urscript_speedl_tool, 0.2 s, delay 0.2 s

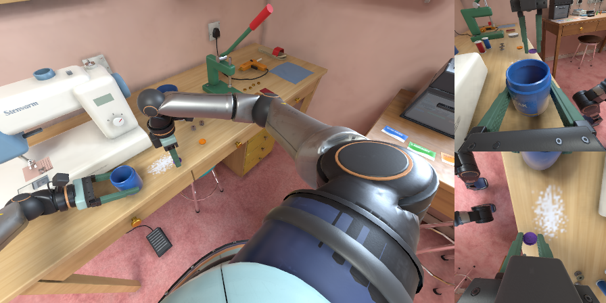R -175 479 347, 1 100 0, -50 1 87, 27. L -309 494 274, 77 37 52, 56 0 -83, 68. Camera 1283, 0 78 62, 100 0 0

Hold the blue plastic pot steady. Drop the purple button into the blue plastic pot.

speedl(in_tool([0.213, 0.016, -0.102, 0.00, 0.01, -0.29]), a=5) # right
rq_move(255) # right
speedl(in_tool([0.000, 0.000, 0.000, 0.00, 0.00, 0.00]), a=5) # left
rq_move(69) # left
